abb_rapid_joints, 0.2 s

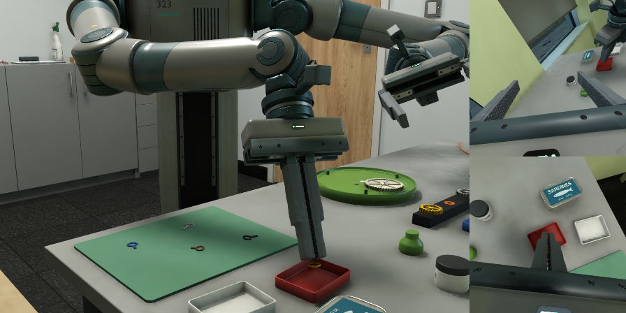R joints 73 -13 -76 52 -139 73 52, 781 211 44, 52 12 -85, 24 -97 0, 3. L joints -32 78 15 137 -9 -39 -118, 578 444 197, 98 -6 -18, -12 -92 -37, 128. Torso joints 572. Camera 1334 122 293, -97 -1 -23, -1 100 0
T_ROB_R: MoveAbsJ [73.1,-13.4,-75.6,52.3,-139.3,72.9,51.9], vmax, fine, tool0;
T_ROB_R: g_MoveTo 3.2;
T_ROB_L: MoveAbsJ [-31.8,78.2,14.8,136.6,-8.9,-39.4,-117.9], vmax, fine, tool0;
T_ROB_L: g_MoveTo 128.0;
Set_torso [572.1];

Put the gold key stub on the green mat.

T_ROB_R: MoveAbsJ [73.9,-12.1,-75.2,55.4,-138.6,75.1,52.5], vmax, fine, tool0;
T_ROB_R: g_MoveTo 5.4;
